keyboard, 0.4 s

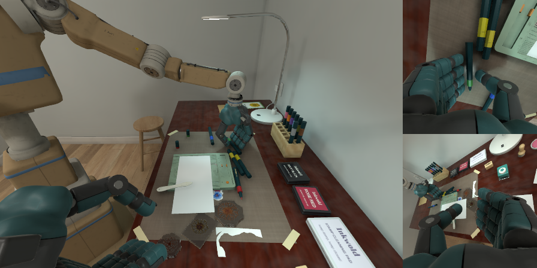R -108 281 165, 72 57 40, 1 57 -82, 36, tips 0 -33 180, 43 29 184, 14 29 184, -14 29 184, -43 29 184. L 129 459 683, 0 100 0, -95 0 -32, 26, tips 0 26 180, 43 -25 183, 14 -25 183, -14 -25 183, -43 -25 183. Camera 485, -1 52 85, 100 2 0

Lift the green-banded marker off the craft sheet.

R> a1 x1 L> a1 f5 s1 x8 thumb 0 -5 0 index 0 6 0 middle 0 5 0 ring 0 5 0 little 0 5 0
